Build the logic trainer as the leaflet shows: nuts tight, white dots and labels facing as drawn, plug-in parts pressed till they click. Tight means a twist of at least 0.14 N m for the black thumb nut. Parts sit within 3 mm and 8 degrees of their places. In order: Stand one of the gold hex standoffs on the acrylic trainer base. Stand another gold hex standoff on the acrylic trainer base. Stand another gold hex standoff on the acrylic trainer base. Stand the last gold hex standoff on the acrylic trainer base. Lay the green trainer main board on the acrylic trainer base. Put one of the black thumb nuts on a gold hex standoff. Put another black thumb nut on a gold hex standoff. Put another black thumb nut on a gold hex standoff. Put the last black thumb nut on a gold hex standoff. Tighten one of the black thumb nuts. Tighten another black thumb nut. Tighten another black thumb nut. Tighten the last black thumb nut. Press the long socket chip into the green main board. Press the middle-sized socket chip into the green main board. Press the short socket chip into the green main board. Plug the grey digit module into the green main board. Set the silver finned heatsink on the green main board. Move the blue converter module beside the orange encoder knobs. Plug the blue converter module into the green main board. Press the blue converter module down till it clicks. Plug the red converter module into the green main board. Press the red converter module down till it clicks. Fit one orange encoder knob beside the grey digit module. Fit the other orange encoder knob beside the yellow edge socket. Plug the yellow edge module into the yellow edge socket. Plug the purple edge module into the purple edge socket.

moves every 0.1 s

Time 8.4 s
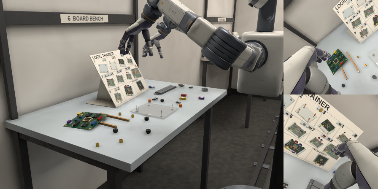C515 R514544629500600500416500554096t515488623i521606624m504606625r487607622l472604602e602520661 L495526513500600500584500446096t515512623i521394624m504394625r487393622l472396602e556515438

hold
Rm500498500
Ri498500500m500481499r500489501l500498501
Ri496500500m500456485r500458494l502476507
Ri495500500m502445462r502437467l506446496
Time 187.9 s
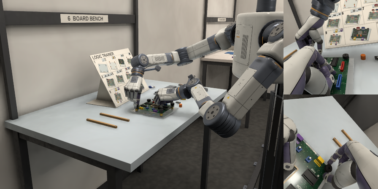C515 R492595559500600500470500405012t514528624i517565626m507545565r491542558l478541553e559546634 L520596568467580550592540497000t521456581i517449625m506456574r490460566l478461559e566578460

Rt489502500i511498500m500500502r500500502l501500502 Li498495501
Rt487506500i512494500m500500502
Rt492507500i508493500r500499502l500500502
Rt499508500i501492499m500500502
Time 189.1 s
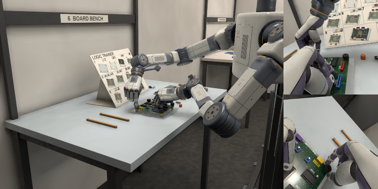C515 R491594559500600500470500405002t507535624i521560626m507545569r491541562l478540556e558546634 L521596568467580550592540497000t521456581i517449625m506456574r490460566l478461559e566578460

Rt512508497i496490496
Ri497490496
Rt509510497
Rt504498500i498501500
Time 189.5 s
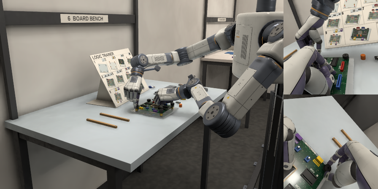C515 R491594559500600500470500405005t514533624i516561626m507545569r491541562l478539556e558546634 L520596568467580550592540497000t521456581i517449625m506456574r490460566l478461559e566578460

Rt503495500i499504500
Rt502494500i499505500
Rt498496500i504503500
Rt490500500i509500500
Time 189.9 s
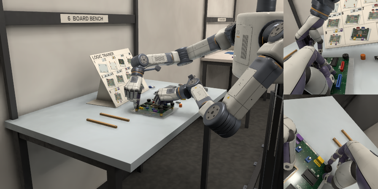C515 R492594559500600500470500405013t514527624i517566626m507545569r491541562l478539556e559546634 L521596568467580550592540497000t521456581i517449625m506456574r490460566l478461559e566578460

Rt486505500i513495500
Rt487507500i511493500
Rt496508500i505492500
Rt504510499i498490498
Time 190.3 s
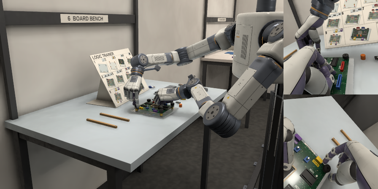C515 R491594559500600500470500405003t501534624i530560626m507545569r491541562l478539556e558546634 L520596568467580550592540497000t521456581i517449625m506456574r490460566l478461559e566578460

Rt509512499i494487497
Rt510507500i494489497
hold
Rt509504499i495492497
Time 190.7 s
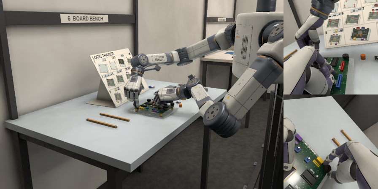C515 R491594559500600500470500405000t504538624i526557626m507545569r491541562l478539556e558546634 L521596568467580550592540497000t521456581i517449625m506456574r490460566l478461559e566578460

Rt510505498i495492496
Rt511505498i495492496
Rt512507498i495492496
Rt512508497i495491496
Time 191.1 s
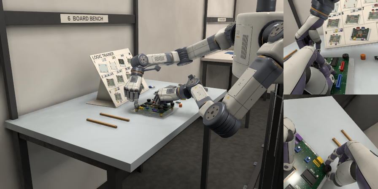C515 R491594559500600500470500405003t508534624i521560626m507545569r491541562l478539556e558546634 L521596568467580550592540497000t521456581i517449625m506456574r490460566l478461559e566578460

Ri495490496
Rt510510497
Rt505498500i497500500
Rt504496500i499503500
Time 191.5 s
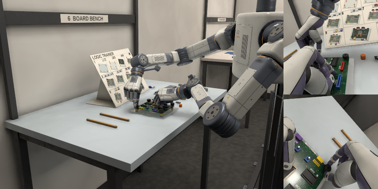C515 R491594559500600500470500405007t514531624i515562626m507545569r491541562l478539556e558546634 L521596568467580550592540497000t521456581i517449625m506456574r490460566l478461559e566578460

Rt503494500i499505500
Rt500496500i502504500
Rt493499500i507501500
Rt487503500i512497500 Li499496500
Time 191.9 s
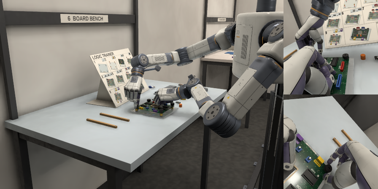C515 R492594559500600500470500405013t511527624i520566626m507545569r491541562l478539556e559546634 L521596568467580550592540497000t521456581i517449625m506456574r490460566l478461559e566578460

Rt486507500i512493500
Rt492508500i508493500
R498502501t500509500i500491499
Rt507511499i495488497
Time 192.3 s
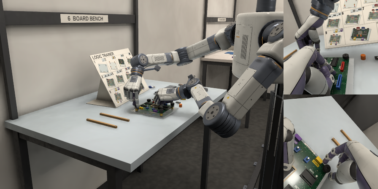C515 R491594558500600500470500405001t502537624i529560626m507545569r491541562l478539556e558546634 L520596568467580550592540497000t521456581i517450625m506456574r490460566l478461559e566578460

Rt509511498i493486496
Rt509505500i494490497
Rt510504499
Rt510504499i496492497 Li499495501
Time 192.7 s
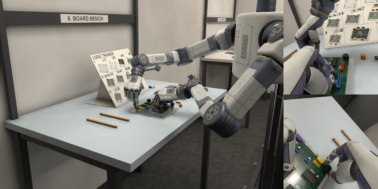C515 R492594559500600500470500405000t504537624i525558626m507545569r491541562l478539556e559546634 L520596568467580550592540497000t521456581i517450625m506456574r490460566l478461559e566578460

Rt511505498i496492496
Rt511506498i495492496
Rt512507497i495491496
Ri495490496 Li498495501
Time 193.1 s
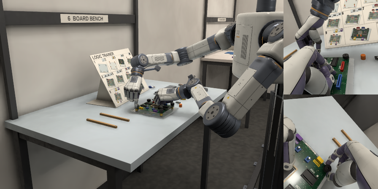C515 R491594559500600500470500405004t509534624i520561626m507545569r491541562l478539556e558546634 L520596568467580550592540497000t521456581i517450625m506456574r490460566l478461559e566578460

Rt511509497
hold
Rt505497500i499502500
Rt503494500i499505500
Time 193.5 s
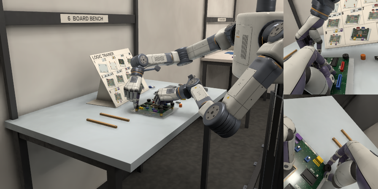C515 R491594559500600500470500405008t514531624i516562626m507545569r491541562l478539556e558546634 L520596568467580550592540497000t521456581i517449625m506456574r490460566l478461559e566578460

hold
Rt495497500i504502500
Rt489502500i510499500
Rt486506500i513495500
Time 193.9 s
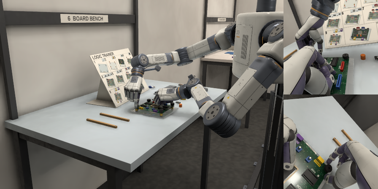C515 R492595559500600500470500405012t508528624i523565626m507545569r491541562l478539556e559546634 L521596568467580550592540497000t521456581i517449625m506456574r490460566l478461559e566578460

Rt490508500i510493500
Rt497508500i503492499
Rt505510500i497489498
Rt509511499i494487497
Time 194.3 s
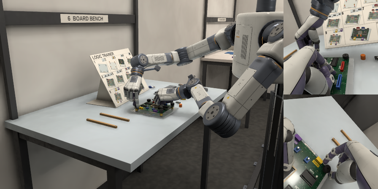C515 R491594558500600500470500405000t503537624i528559626m507545569r491541562l478539556e558546634 L520596568467580550592540497000t521456581i517449625m506456574r490460566l478461559e566578460

Rt509506500i494489497
Rt509505499
Ri496492497
Rt510505498i495492496
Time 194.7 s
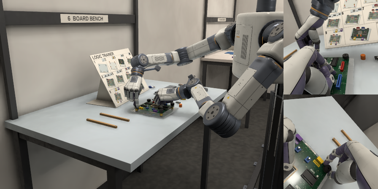C515 R492594559500600500470500405000t505537624i525558626m507545569r491541562l478539556e558546634 L521596568467580550592540497000t521456581i517449625m506456574r490460566l478461559e566578460

Rt511505498i495492496
Rt512506497i495491496
Rt512508497i495491496
Rt511509497i496490496
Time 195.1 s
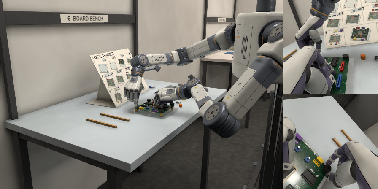C515 R491594559500600500470500405004t510533624i518561626m507545569r491541562l478539556e558546634 L520596568467580550592540497000t521456581i517449625m506456574r490460566l478461559e566578460

Rt510510497
Rt505498500i498501500
Rt504495500i499504500
Rt503494500i499505500
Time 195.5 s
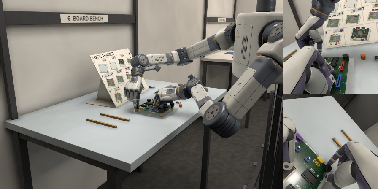C515 R492595559500600500470500405010t516529624i515564626m507545569r491541562l478539556e559546634 L521596568467580550592540497000t521456581i517449625m506456574r490460566l478461559e566578460

Rt498496500i502503500
Rt491500500i508500500
Rt486504500i512496500
Rt487507500i512493500
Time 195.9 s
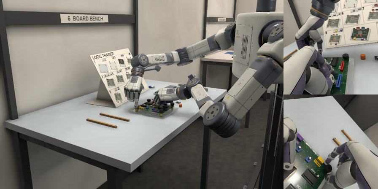C515 R492595559500600500470500405010t505529624i525563626m507545569r491541562l478539556e559546634 L521596568467580550592540497000t521456581i517449625m506456574r490460566l478461559e566578460

Rt494508500i507493500
Rt502510500i499491499
Rt508511499i495488497
Rt509510499i494487496
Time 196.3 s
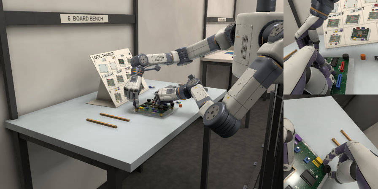C515 R491594559500600500470500405000t504538624i527557626m507545569r491541562l478539556e558546634 L521596568467580550592540497000t521456581i517449625m506456574r490460566l478461559e566578460

R500504502t509505500i495490497
Rt509504499i495492497
Rt510504499
Rt511505498i495492496
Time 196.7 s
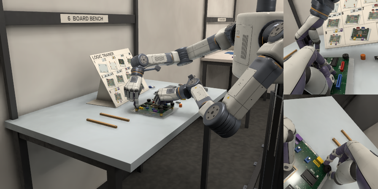C515 R491594558500600500470500405000t505536624i525558626m507545569r491541562l478539556e558546634 L521596568467580550592540497000t521456581i517449625m506456574r490460566l478461559e566578460

Rt512506498i495492496
Rt512507497i495491496
Rt511509497i495490496
Rt510510497
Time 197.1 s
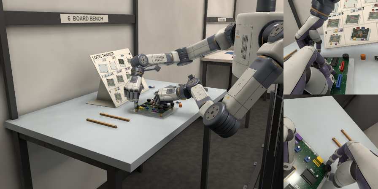C515 R491595559500600500470500405005t511533624i517561626m507545569r491541562l478539556e558546634 L520596568467580550592540497000t521456581i517449625m506456574r490460566l478461559e566578460

Rt509510497i499489497
Rt505497500i499503500
Rt503494500i499505500
Rt501494500i500505500
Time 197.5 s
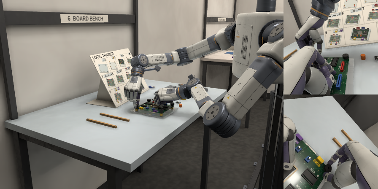C515 R492595559500600500470500405011t516529624i515564626m507545569r491541562l478539556e559546634 L521596568467580550592540497000t521456581i517449625m506456574r490460566l478461559e566578460

Rt494498500i505502500
Rt488502500i511498500
Rt486506500i513494500
Rt491508500i509493500
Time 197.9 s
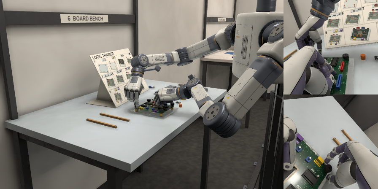C515 R492595559500600500470500405008t502530624i528563626m507545569r491541562l478539556e559546634 L521596568467580550592540497000t521456581i517449625m506456574r490460566l478461559e566578460

Rt499509500i502492499
Rt506511499i496488497
Rt509511498i494487496
Rt509505499i494489497
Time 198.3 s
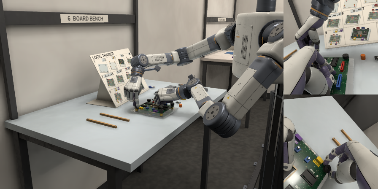C515 R491595559500600500470500405000t503539624i527557626m507545569r491541562l478539556e558546634 L521596568467580550592540497000t521456581i517449625m506456574r490460566l478461559e566578460

hold
Rt510504499i496492497
Rt510505499i495492497
Rt511506498i494492496
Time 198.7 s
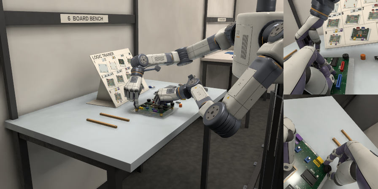C515 R491594558500600500470500405001t505536624i524559626m507545569r491541562l478539556e558546634 L521596568467580550592540497000t521456581i517449625m506456574r490460566l478461559e566578460

Rt512507498i494492496
Rt512508497i495491496
Rt511509497
hold
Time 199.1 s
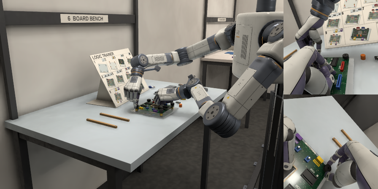C515 R491595559500600500470500405005t512533624i516561626m507545569r491541562l478539556e558546634 L520596568467580550592540497000t521456581i517449625m506456574r490460566l478461559e566578460

Rt505498500i499501500
Rt504495500i499504500
Rt503494500i499505500
Rt497497500i503503500
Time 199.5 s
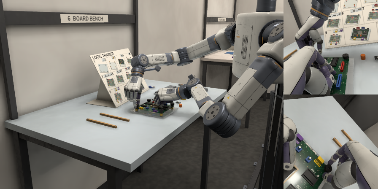C515 R492595559500600500470500405012t516528624i515565626m507545569r491541562l478539556e559546634 L521596568467580550592540497000t521456581i517449625m506456574r490460566l478461559e566578460

Rt490500500i509500500
Rt486505500i513495500
Rt488507500i512493500
Rt495508500i505492499
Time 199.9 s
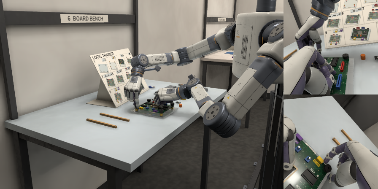C515 R491594559500600500470500405006t501532624i530562626m507545569r491541562l478539556e559546634 L521596568467580550592540497000t521456581i517449625m506456574r490460566l478461559e566578460

Rt504510499i498490498
Rt509511499i494487497
Rt510507499i494489497
Ri494490497
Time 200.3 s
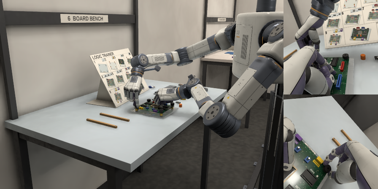C515 R491594559500600500470500405000t504538624i527557626m507545569r491541562l478539556e558546634 L521596568467580550592540497000t521456581i517449625m506456574r490460566l478461559e566578460

Rt509504499
Rt510505499i495492497
Rt511505498i495492496
Rt512506498i495492496
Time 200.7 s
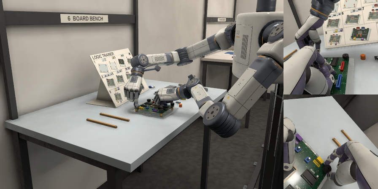C515 R491594559500600500470500405002t506535624i522559626m507545569r491541562l478539556e558546634 L521596568467580550592540497000t521456581i517449625m506456574r490460566l478461559e566578460

Rt512508497i495491496
Rt511509497i496490496
Rt510509497
Rt506498500i498501500
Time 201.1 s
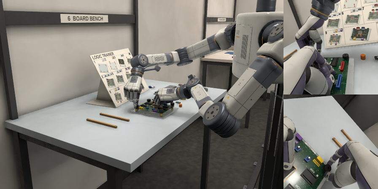C515 R491595559500600500470500405005t513533624i516561626m507545569r491541562l478539556e558546634 L520596568467580550592540497000t521456581i517449625m506456574r490460566l478461559e566578460

Rt504496500i499503500
Rt503494500i499505500
Rt499496500i501503500
Rt493499500i507501500
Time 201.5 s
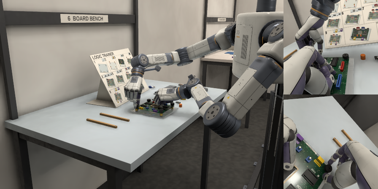C515 R492595559500600500470500405013t515527624i516565626m507545569r491541562l478539556e559546634 L521596568467580550592540497000t521456581i517449625m506456574r490460566l478461559e566578460

Rt488503500i512497500
Rt487507500i513494500
Rt492508500i507493499
Rt500509500i500491499
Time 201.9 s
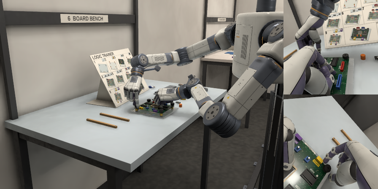C515 R491594559500600500470500405004t501534624i530561626m507545569r491541562l478539556e558546634 L520596568467580550592540497000t521456581i517449625m506456574r490460566l478461559e566578460

Rt507511499i495488497 Li499495501
Rt509511499i493486497
Rt509505500i495489497
Rt509504499i496492497
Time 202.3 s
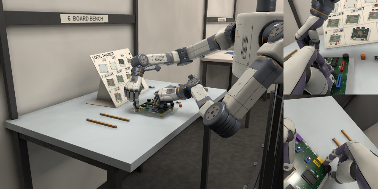C515 R492594559500600500470500405000t504538624i526557626m507545569r491541562l478539556e559546634 L521596568467580550592540497000t521456581i517449625m506456574r490460566l478461559e566578460

Rt510505499i496493497
Rt511505498i495493496
Rt511506498i494492496
Rt512507497
